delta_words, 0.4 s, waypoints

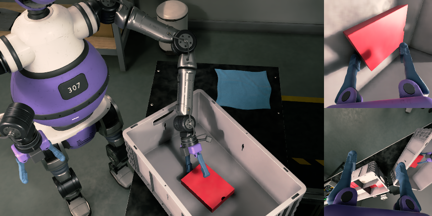R -387 900 564, 0 100 0, 80 0 61, 100. L 76 1335 793, 23 76 -61, 55 -62 -56, 100. Camera 1396, -4 76 65, 100 5 0

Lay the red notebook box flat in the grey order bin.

R up 1 L left 15 up 5 away 15 tipaway 5 cw 1 tipleft 5
